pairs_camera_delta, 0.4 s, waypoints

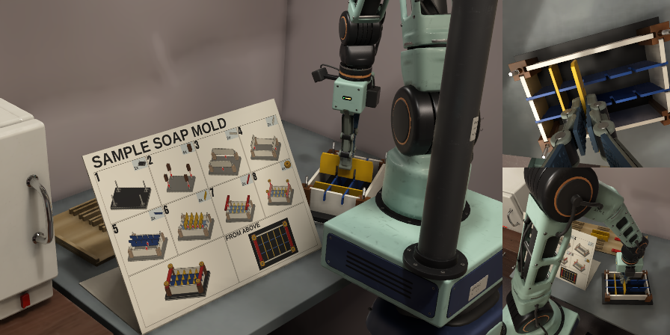R 199 -17 1635, -3 90 44, 37 -40 84, 3. Base. Camera 796, 3 -90 -43

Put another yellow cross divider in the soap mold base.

position x=-1 y=+10 z=+4 rotation rx=+0.0 ry=-0.1 rz=+0.0 grip=-3 | base forward=+0 left=+0 turn_left=+0.0
